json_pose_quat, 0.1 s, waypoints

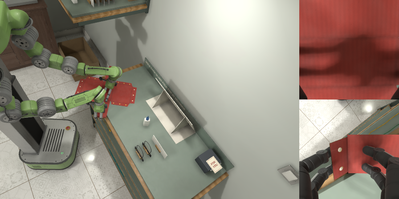R 506 -37 838, -1 -5 -100, 10 99 -5, 49, tips 18 -33 147, 18 32 147, -18 32 147, -18 -32 147. L 530 203 817, -27 4 -96, 15 99 0, 126, tips 18 101 127, 18 -101 130, -18 -103 128, -18 103 128. Base. Camera 656 -764 2108, 14 57 -81, 99 -3 15
{"right": {"position": [0.506, -0.037, 0.838], "rotation": [0.002, -0.050, -0.998, 0.026], "gripper": 0.049, "thumb": [0.018, -0.033, 0.147], "index": [0.018, 0.032, 0.147], "middle": [-0.018, 0.032, 0.147], "ring": [-0.018, -0.032, 0.147]}, "left": {"position": [0.530, 0.203, 0.817], "rotation": [0.138, -0.075, -0.988, -0.011], "gripper": 0.126, "thumb": [0.018, 0.101, 0.127], "index": [0.018, -0.101, 0.130], "middle": [-0.018, -0.103, 0.128], "ring": [-0.018, 0.103, 0.128]}, "base": [0.000, 0.000, 0.000]}

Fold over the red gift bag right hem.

{"right": {"position": [0.512, -0.012, 0.843], "rotation": [0.005, -0.049, -0.992, 0.115], "gripper": 0.048, "thumb": [0.018, -0.032, 0.147]}, "left": {"position": [0.528, 0.202, 0.810], "rotation": [0.142, -0.079, -0.987, -0.011], "index": [0.018, -0.101, 0.129], "middle": [-0.018, -0.102, 0.129]}}
